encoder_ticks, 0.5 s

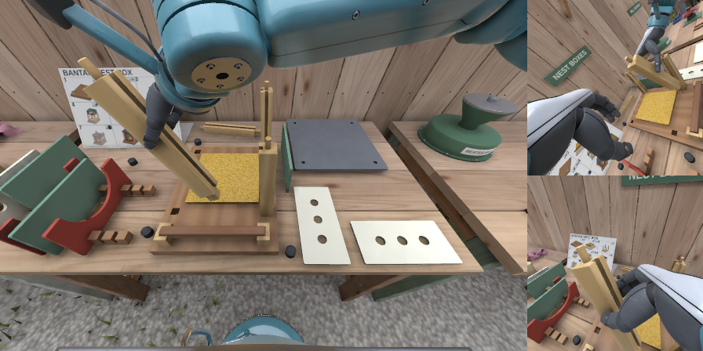R joints 129 6 -92 108 75 -59 129, 398 173 324, -8 63 -77, 100 3 -8, 29, tips 15 24 124, 24 69 125, 6 67 126. L joints 99 102 -49 114 122 -78 -13, 355 400 373, 21 -14 -97, -80 55 -25, 50, tips 15 -14 124, 24 -79 125, 7 -80 125. Torso joints 291. Base. Head 0 48. Camera 153 0 494, 67 0 -74, 0 -100 0
3517,2115,1005,3274,2897,1373,3512,29,15,24,124,24,69,125,6,67,126,3169,3206,1496,3344,3437,1163,1902,50,15,-14,124,24,-79,125,7,-80,125,291,0,0,2048,2048,2594

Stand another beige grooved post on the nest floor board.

3230,2019,990,3207,2440,1422,3708,14,18,51,116,22,55,122,5,55,121,3162,3208,1500,3345,3439,1166,1902,50,15,-14,124,24,-79,125,7,-80,125,291,0,0,2048,2048,2594
